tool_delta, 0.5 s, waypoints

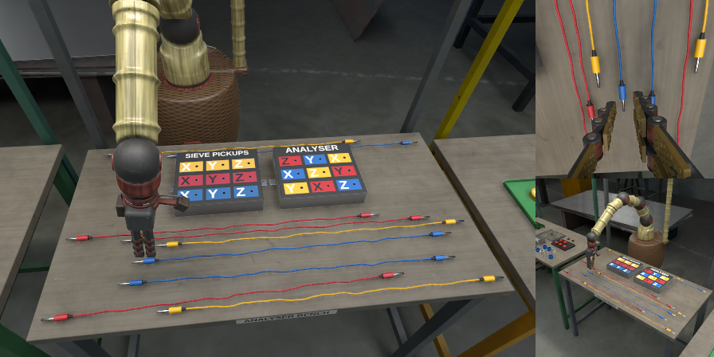R -261 718 422, -16 99 -3, 11 -1 -99, 24. Base. Camera 809, 2 75 66, 100 -3 0

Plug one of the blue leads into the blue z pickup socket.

R515494573500500498500 B500500500
